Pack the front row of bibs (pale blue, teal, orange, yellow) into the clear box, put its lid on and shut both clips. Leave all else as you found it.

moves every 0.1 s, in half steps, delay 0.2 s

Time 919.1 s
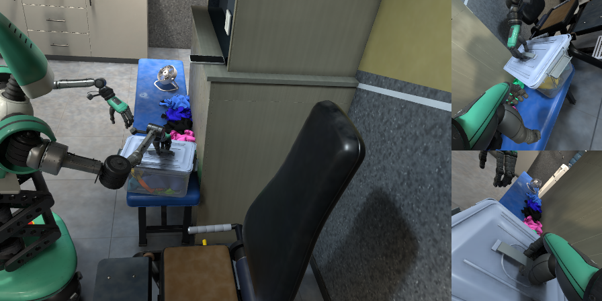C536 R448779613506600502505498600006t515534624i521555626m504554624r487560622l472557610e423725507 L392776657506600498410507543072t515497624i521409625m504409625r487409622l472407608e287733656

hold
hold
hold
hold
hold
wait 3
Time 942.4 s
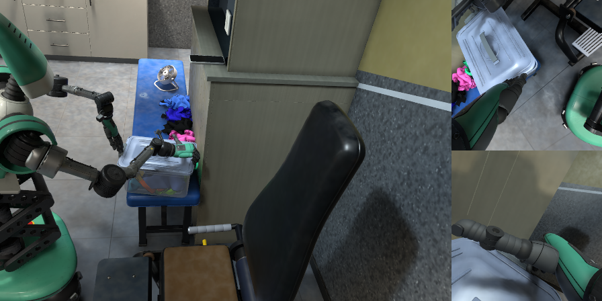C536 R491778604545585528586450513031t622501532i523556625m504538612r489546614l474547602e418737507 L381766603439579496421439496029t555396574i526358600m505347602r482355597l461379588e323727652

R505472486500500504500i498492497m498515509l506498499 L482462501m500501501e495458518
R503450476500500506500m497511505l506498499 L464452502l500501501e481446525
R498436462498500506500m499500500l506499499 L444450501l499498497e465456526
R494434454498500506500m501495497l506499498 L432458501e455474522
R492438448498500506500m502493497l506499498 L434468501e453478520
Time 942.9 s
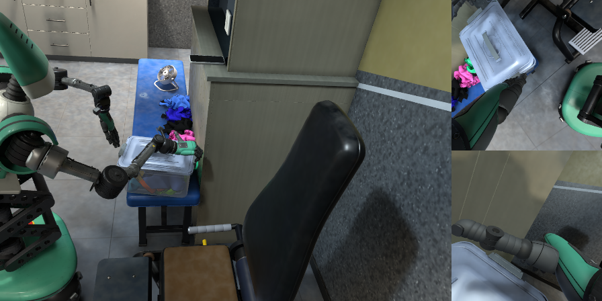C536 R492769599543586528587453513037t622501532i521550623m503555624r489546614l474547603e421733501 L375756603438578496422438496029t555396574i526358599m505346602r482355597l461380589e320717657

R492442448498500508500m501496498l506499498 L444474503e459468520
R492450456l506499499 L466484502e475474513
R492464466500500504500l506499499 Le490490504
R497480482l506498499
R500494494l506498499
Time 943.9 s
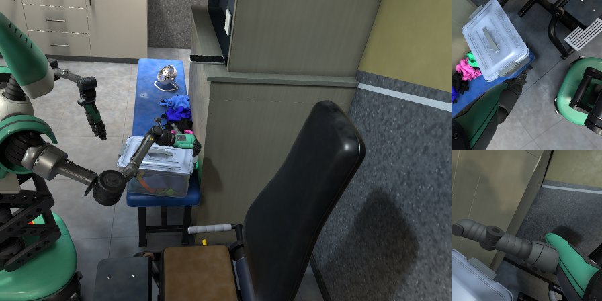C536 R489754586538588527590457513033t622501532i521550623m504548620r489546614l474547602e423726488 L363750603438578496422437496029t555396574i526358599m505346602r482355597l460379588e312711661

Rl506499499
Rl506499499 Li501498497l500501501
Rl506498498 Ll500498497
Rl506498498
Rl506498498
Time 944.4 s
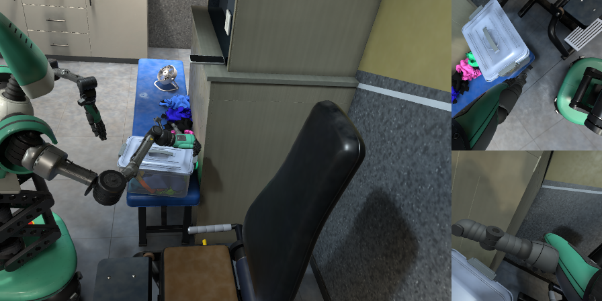C536 R489754586538588527590457513033t622501532i521550623m504548620r489546614l474547602e423726488 L363750603438578496422437496029t555396574i527359600m505346602r482355597l461381590e312711661

Rl506499499
Rl506499499
Rl506499499
Rl506498499
Rl506498498
Rl506498498
Rl506499498
Rl506499499
Rl506499499
Rl506499499
Rl506499499
Rl506499498
Rl506498498
Rl506498498
Rl506499499
Rl506499499
Rl506499499
Rl506499499
Rl506498498 Ll500501501
Rl506498498 Ll499498497
Rl506498498
Rl506499499
Rl506499499
Rl506499499
done
